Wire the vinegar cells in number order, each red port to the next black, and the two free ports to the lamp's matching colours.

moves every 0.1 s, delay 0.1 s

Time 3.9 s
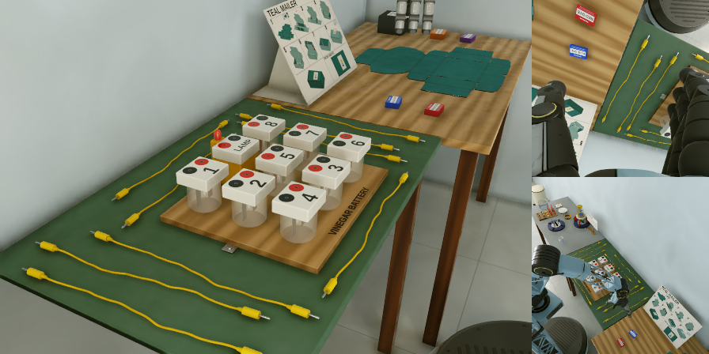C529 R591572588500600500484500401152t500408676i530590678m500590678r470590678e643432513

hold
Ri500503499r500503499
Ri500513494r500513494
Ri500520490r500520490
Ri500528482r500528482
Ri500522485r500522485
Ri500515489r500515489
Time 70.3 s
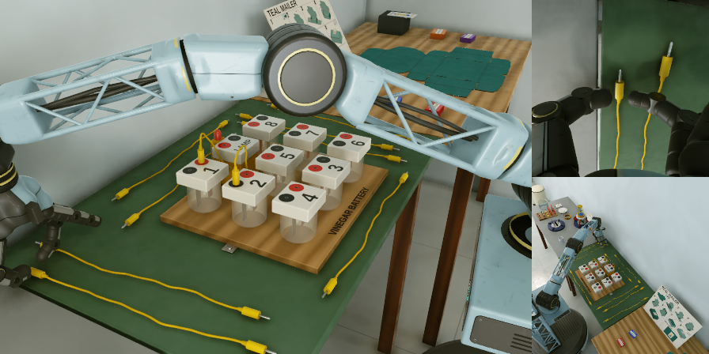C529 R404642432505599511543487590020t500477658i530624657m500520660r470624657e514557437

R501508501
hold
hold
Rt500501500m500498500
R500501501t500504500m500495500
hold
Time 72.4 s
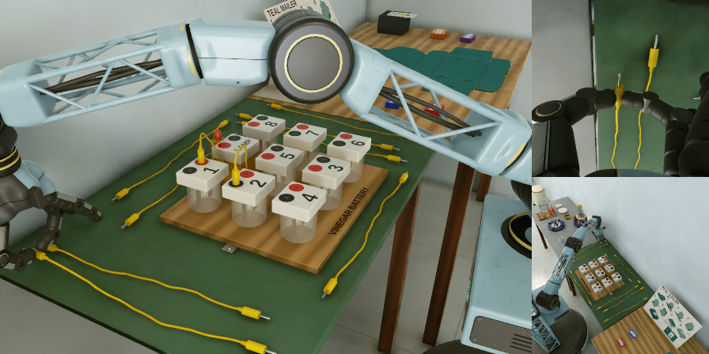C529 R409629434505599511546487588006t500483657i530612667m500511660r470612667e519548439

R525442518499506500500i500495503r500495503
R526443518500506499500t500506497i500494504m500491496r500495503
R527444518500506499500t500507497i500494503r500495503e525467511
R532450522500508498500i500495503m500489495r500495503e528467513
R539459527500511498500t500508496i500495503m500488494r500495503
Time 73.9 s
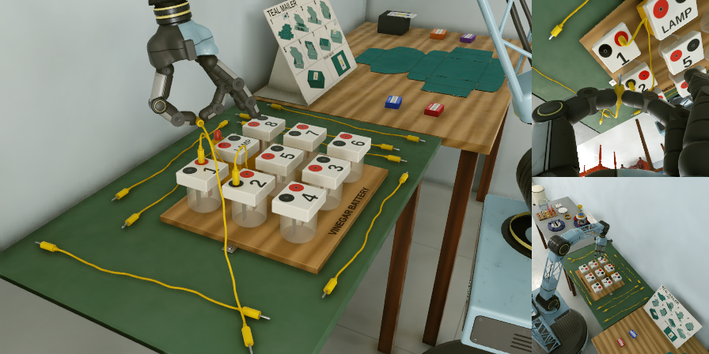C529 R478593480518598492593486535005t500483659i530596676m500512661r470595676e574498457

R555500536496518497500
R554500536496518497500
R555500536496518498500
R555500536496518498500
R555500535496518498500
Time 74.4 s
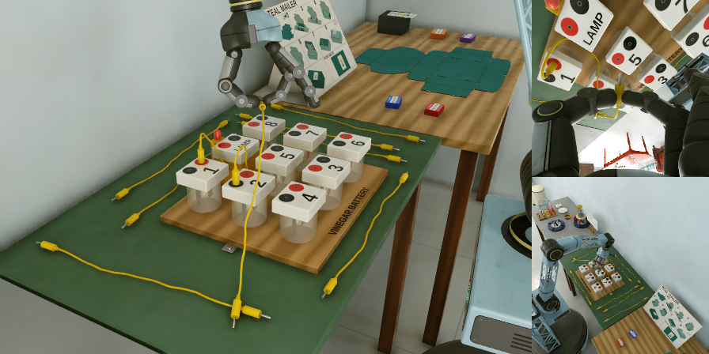C529 R503593497516597480599485508005t500483659i530595676m500512661r470595676e588493459

R555500536496518498500
R555500536496518499500
R551503533495519499500
R533517521492520501500
R511533506489521502500
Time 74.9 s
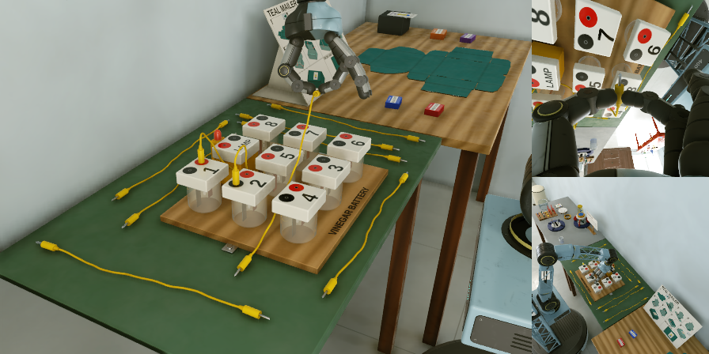C529 R532596515506593465595484472005t500484659i530595676m500512661r470595676e603489462

R487541490488518503500
R472540480489514504500
R470533479492509504500e481508514
R477524484495506503500
R488512492497503502500
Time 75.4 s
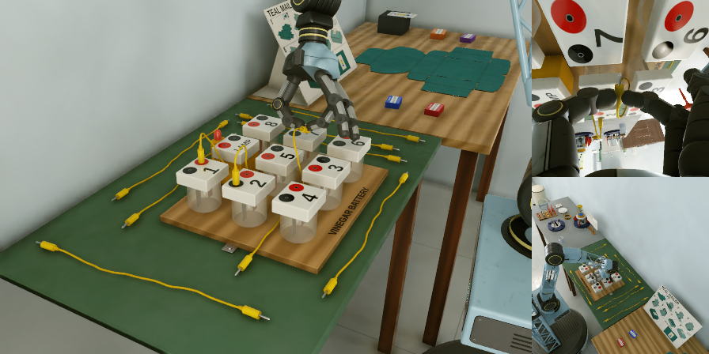C529 R521614507491586450587482454005t500483659i530595676m500512661r470595676e593493469

hold
R500500499500500501500
hold
hold
hold
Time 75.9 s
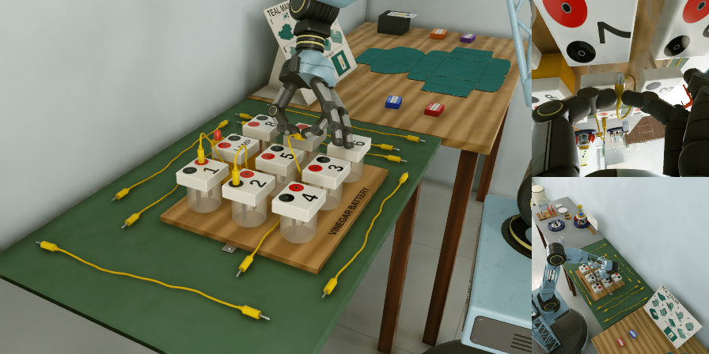C529 R520615506490585449587483453005t500483659i530595676m500512661r470595676e592493469

hold
hold
R500508502
R501515503
R502515505
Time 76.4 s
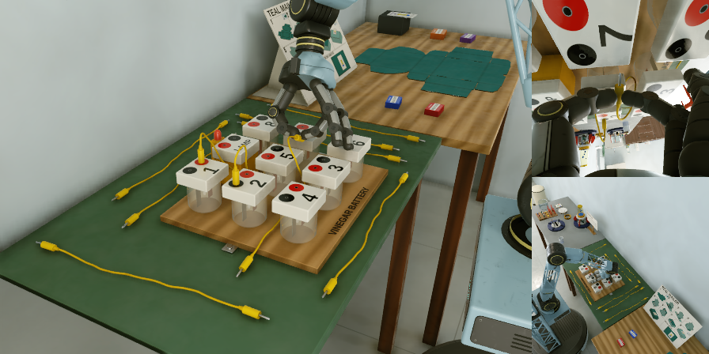C529 R520618506490585449587482453005t500483659i530595676m500512661r470595676e591494471

R503507505
R504498506
R504494508
R504491510
R505491512
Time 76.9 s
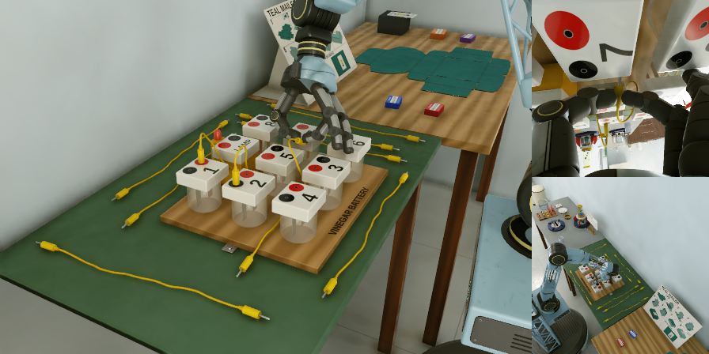C529 R521618509489585449586482452005t500484659i530595676m500512661r470595676e591494471

R505493512
R504494510
R504496510
R504497509
R503495505
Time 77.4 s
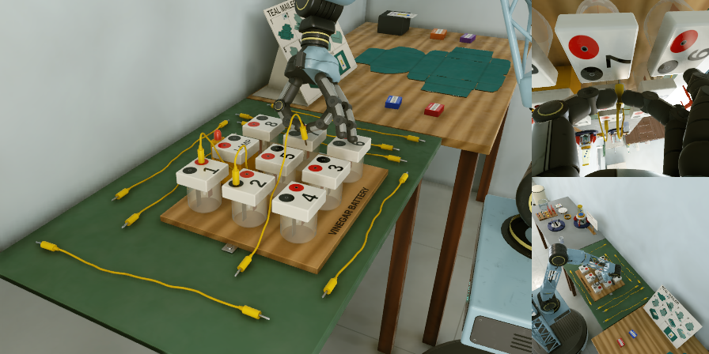C529 R524615515489585449587483453005t500484659i530595676m500512661r470595676e591494473

R501493501
R499490499
R498488497
R492487490501496501500
R485486482501492502500
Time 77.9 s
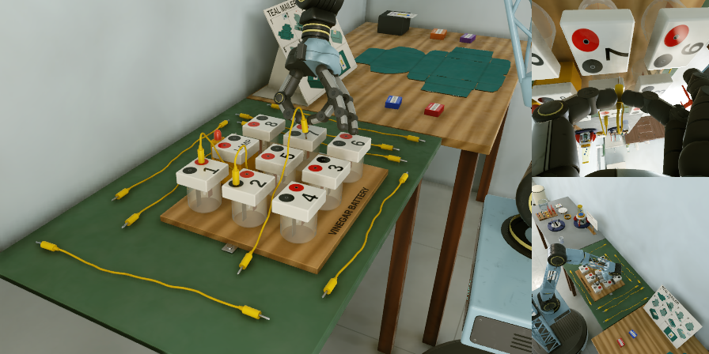C529 R523610513490586449588483455005t500484659i530595676m500512661r470595676e593493471

R477484473501489503500
R473481468501486504500
R470480464501485505500
R469480464501485505500
R470479464501485505500
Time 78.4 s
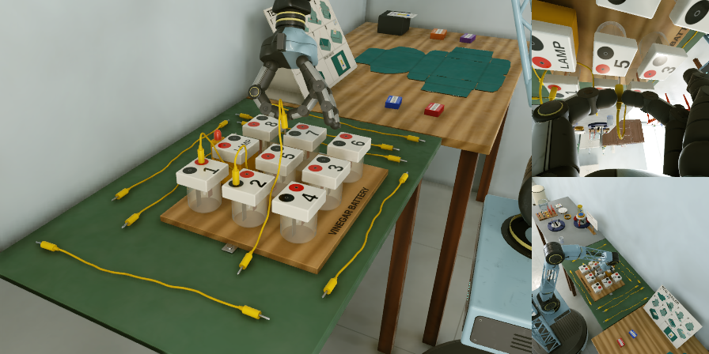C529 R509600497497586450597491477005t500484659i530595676m500512661r470595676e593492465

R470480464501484506500
R469485464500484506500
R470494466499486505500
R479515476499490503500
R489535487500495502500
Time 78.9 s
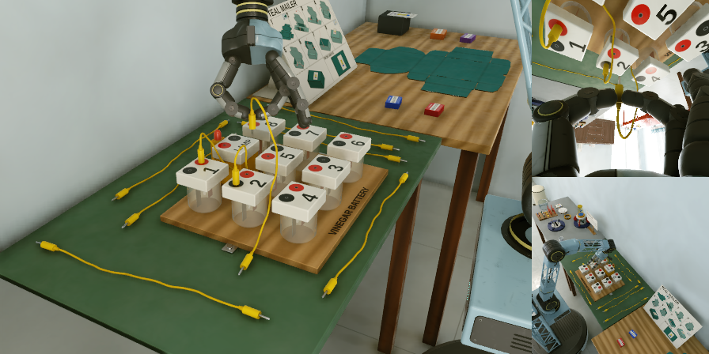C529 R495595480502587450600499502005t500484659i530595676m500512661r470595676e589493462

R497541496
R500532499
R501518500
Rm500484490
hold
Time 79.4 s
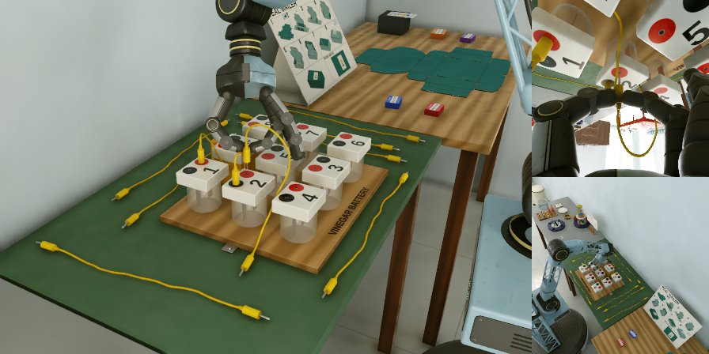C529 R493610478503587450600500504005t500484659i530595676m500512661r470595676e582496465

hold
hold
hold
R503503499
R505506498
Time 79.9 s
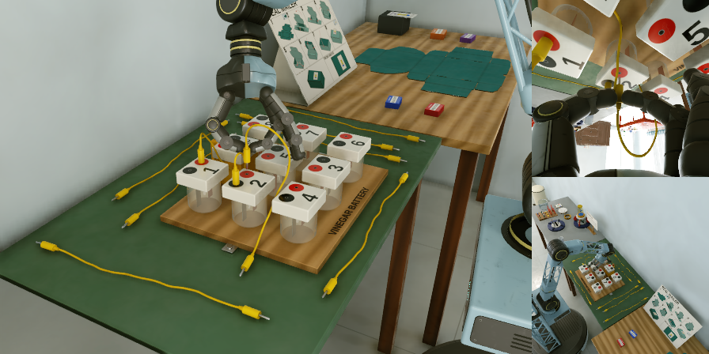C529 R493610478502587450600500504005t500484659i530595676m500512661r470595676e582496464

R498505499
R488502500
R482501501
R484500501
R494499500
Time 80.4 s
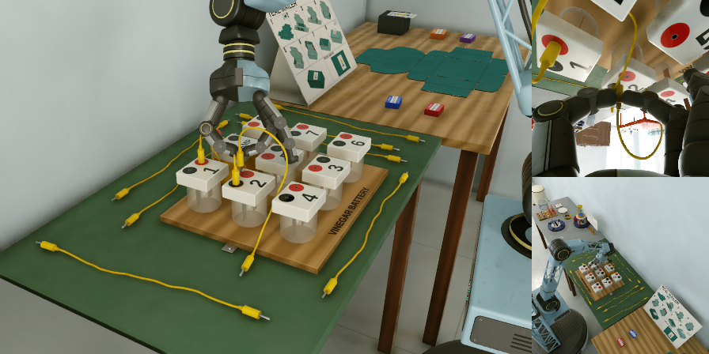C529 R489612478503587450600499504005t500484659i530595676m500512661r470595676e578498466

R505498499
R513497499
R515496499
R510497499
hold
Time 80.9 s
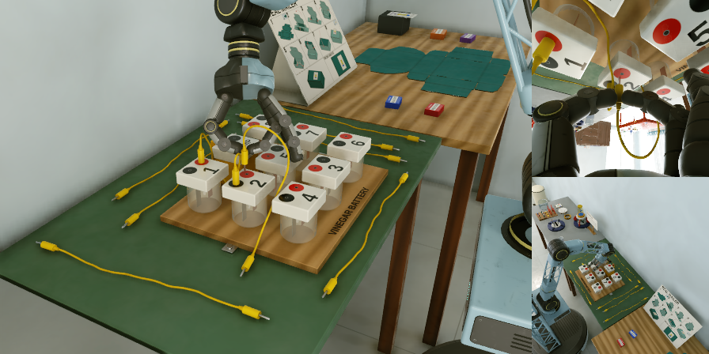C529 R493611478502587450600500504005t500484659i530595676m500512661r470595676e581496464

hold
hold
R500503501498499499500
R499507502497499499500
R499510502498500499500
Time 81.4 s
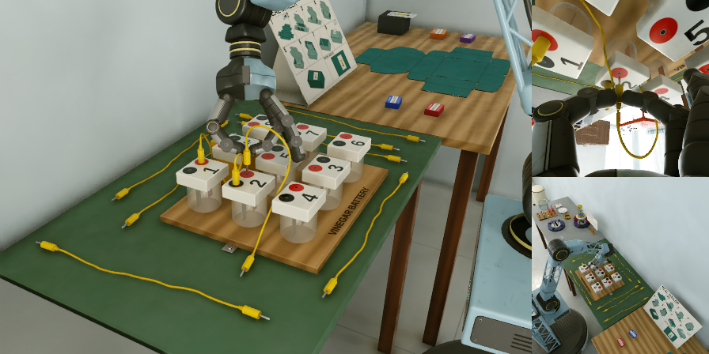C529 R493611478503586449600499505005t500484659i530595676m500512661r470595676e581496465

R500508500
hold
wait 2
Rt500515491i500502499m500477485r500503499
R500501500t500520486m500469476
R500503500t500521485i500501500m500468475r500501500
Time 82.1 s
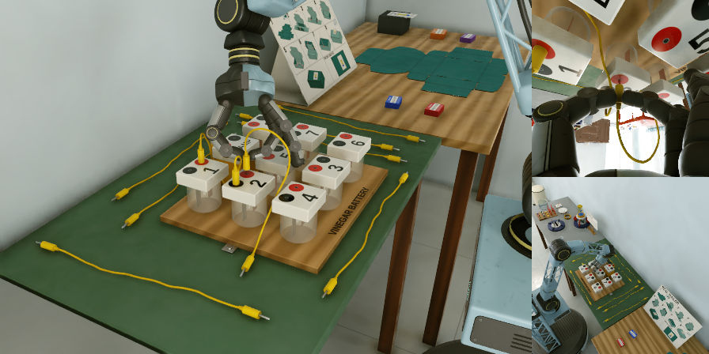C529 R493614478504585448600499505005t500484659i530595676m500512661r470595676e579497466

R500505500r500498501
R500507499i500499501
R501507499i500498501
R501505499
hold
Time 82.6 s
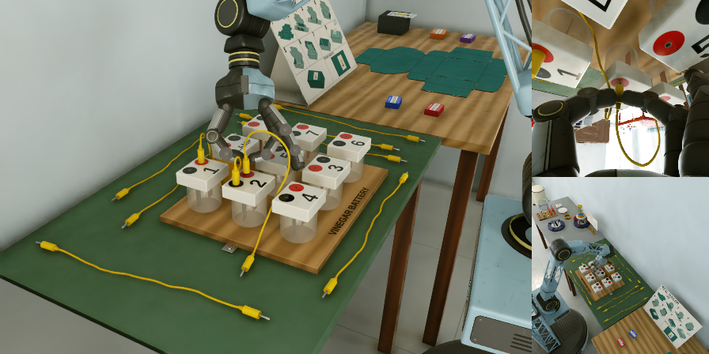C529 R493616478503585448600499505005t500484659i530596676m500512661r470596676e578498466

hold
R501502499502500499500t500519487i500502499m500470478r500502499
R501500499504500500500t500510492i500514492m500484488r500513493
R501496497511500501500t500500498i500523486m500501497r500520488
R501492495517500501500t500496499i500519489m500507499r500521487
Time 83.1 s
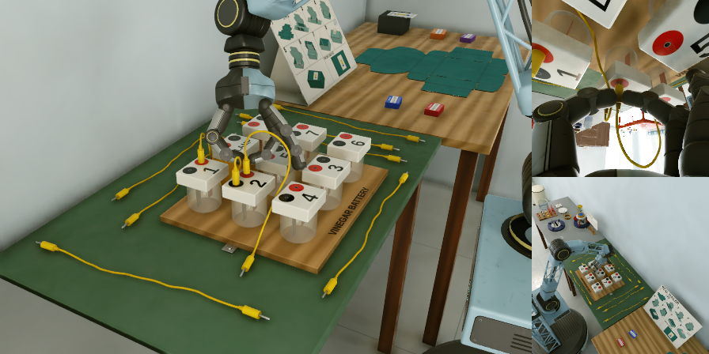C529 R493616478503589454600499505005t500483659i530606671m500511660r470606671e581496464

R501489494519500501500t500495499i500516488m500508499r500518487
R500490496517500501500t500495500i500511491m500508501r500512491
R500494498511500501500t500496500i500506495m500503501
hold
Ri500505496m500499500
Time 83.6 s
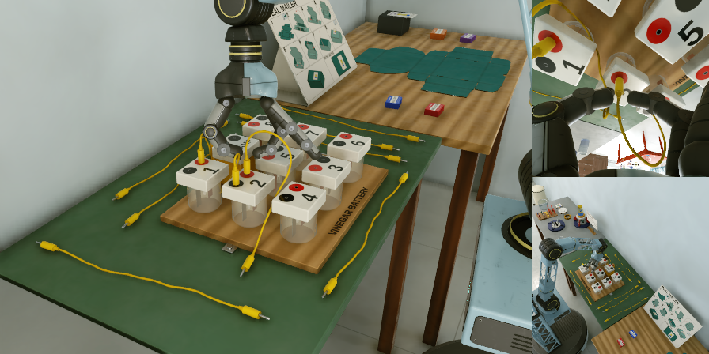C529 R493612476501597476600500504018t500478658i530623659m500519660r470624657e589492456

Ri500502498
hold
Ri500501499
R499500499t500504500m500497500
Rt500505500m500495500
hold
Rt500504500m500495500
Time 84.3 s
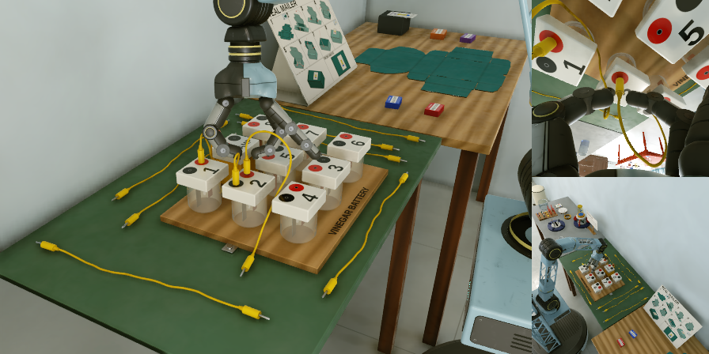C529 R493612476501597476600500504014t500480658i530623659m500517660r470624657e588492456

Rt500504500m500495500
Rm500495500
Rt500504500m500495500
Rt500504500m500495500
Rt500504500m500500499
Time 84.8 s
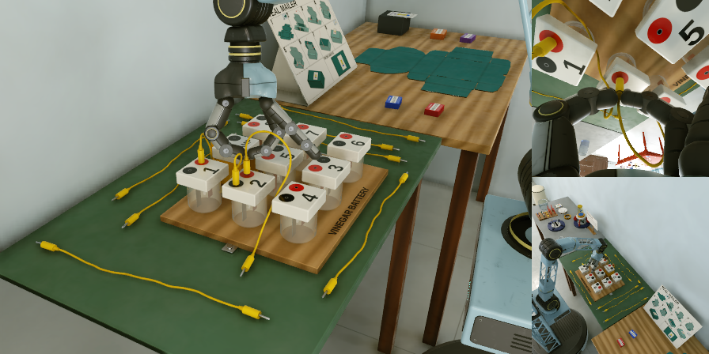C529 R493612476501597476600500504001t500485658i530623659m500510660r470624657e588492456

Rt500500499m500498499
Rt500507495i500499500m500487492r500498501
Ri500497502r500496504
R500503500i500497503m500488493r500494505
R500507499i500499500m500487493r500492506
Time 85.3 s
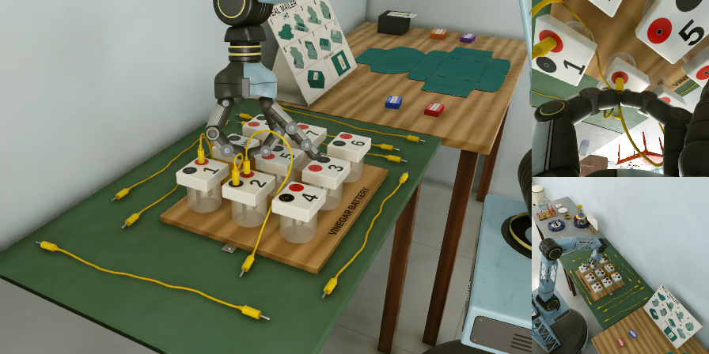C529 R493612476501597476600500504000t500486658i530617663m500509660r470622659e588492456

R500511499t500507496i500501499r500494505
R500514499t500508496m500486492r500494504
R500512498i500494504m500485492r500495504
hold
Rt500509496m500483492r500496502
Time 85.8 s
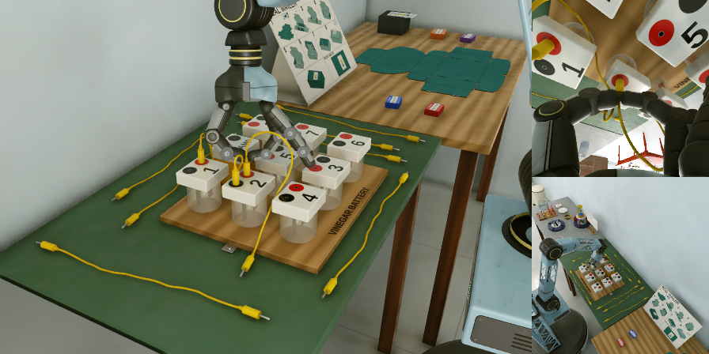C529 R493614476501597476600500504001t500486656i530617664m500510659r470613666e588493456

Rt500510496i500496503m500482492r500498501
hold
Rt500509496i500499501m500484492r500501499
R500508498t500502499i500506496m500494497r500507495
R500506498t500494501i500513490m500505500r500512491
R500504498t500492502i500513489m500510502r500512491
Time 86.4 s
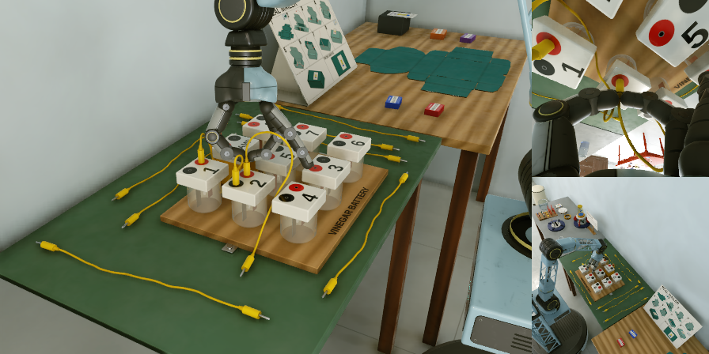C529 R493614476501597476600500504002t500486655i530615665m500511658r470615664e588493456

R500502499t500491503i500510492m500511503r500509493
R501499499t500492503m500511504r500505496
R501495500m500504501
R500493501m500500499
R497488503t500498500m500498499
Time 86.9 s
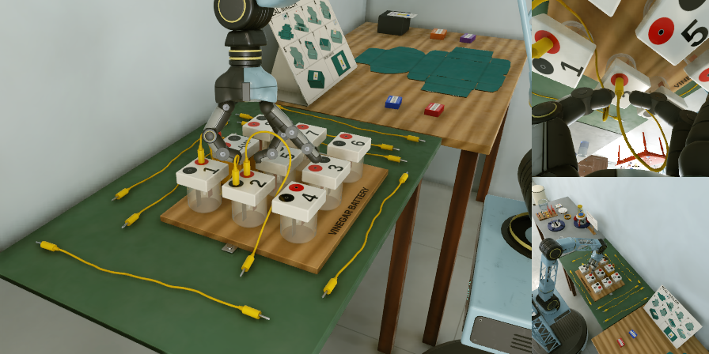C529 R493613476501597476600500504022t500476658i530625657m500522661r470625657e588493456

R494479505t500499500
R487473503500496500500
R477472498501491500500t500501500
R477480491502481499500t500502499
R489490484503470499500
